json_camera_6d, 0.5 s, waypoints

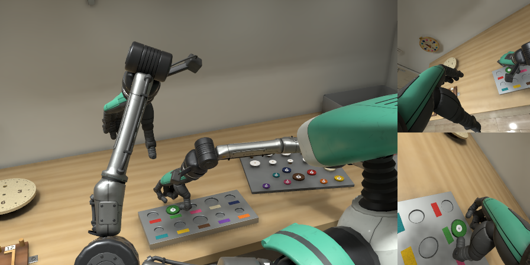R -71 209 1194, 2 90 43, -81 -23 53, 27, tips 16 18 106, 17 76 108, 6 43 74, -10 41 66, -22 39 59. L -123 19 866, 3 90 44, 57 35 -75, 96, tips 15 12 123, 21 -106 124, 4 -106 125, -13 -107 122, -28 -104 102. Base. Camera 1578, -3 -90 -44
{"right": {"position": [-0.071, 0.209, 1.194], "rotation": [-0.582, 0.361, -0.729, -0.813, -0.235, 0.533], "gripper": 0.027, "thumb": [0.016, 0.018, 0.106], "index": [0.017, 0.076, 0.108], "middle": [0.006, 0.043, 0.074], "ring": [-0.010, 0.041, 0.066], "little": [-0.022, 0.039, 0.059]}, "left": {"position": [-0.123, 0.019, 0.866], "rotation": [0.821, -0.272, 0.502, 0.570, 0.346, -0.745], "gripper": 0.096, "thumb": [0.015, 0.012, 0.123], "index": [0.021, -0.106, 0.124], "middle": [0.004, -0.106, 0.125], "ring": [-0.013, -0.107, 0.122], "little": [-0.028, -0.104, 0.102]}, "base": [0.000, 0.000, 0.000]}

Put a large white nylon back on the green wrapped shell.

{"right": {"position": [0.054, 0.128, 1.289], "rotation": [-0.604, 0.352, -0.715, -0.797, -0.244, 0.553], "gripper": 0.026, "thumb": [0.016, 0.018, 0.106], "index": [0.017, 0.076, 0.108], "middle": [0.006, 0.044, 0.074], "ring": [-0.010, 0.041, 0.066], "little": [-0.021, 0.039, 0.059]}, "left": {"position": [-0.123, 0.019, 0.866], "rotation": [0.821, -0.272, 0.502, 0.570, 0.346, -0.745], "gripper": 0.096, "thumb": [0.015, 0.012, 0.123], "index": [0.021, -0.106, 0.124], "middle": [0.004, -0.106, 0.125], "ring": [-0.013, -0.107, 0.122], "little": [-0.028, -0.104, 0.102]}, "base": [0.000, 0.000, 0.000]}
